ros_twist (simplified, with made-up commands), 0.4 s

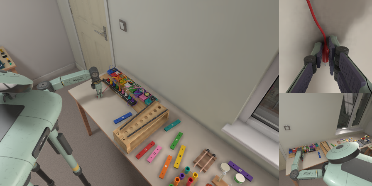R 736 -143 19, 0 0 -100, -73 -69 0, 11. Base. Camera -330 -585 1108, 71 6 -70, 8 -100 -1

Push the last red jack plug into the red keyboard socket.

twist: {linear: {x: 0.003, y: -0.002, z: 0.040}, angular: {x: -0.02, y: -0.03, z: -0.01}}
gripper: {position: 0.006}
cmd_vel: {linear: {x: 0.000, y: 0.000}, angular: {z: 0.000}}
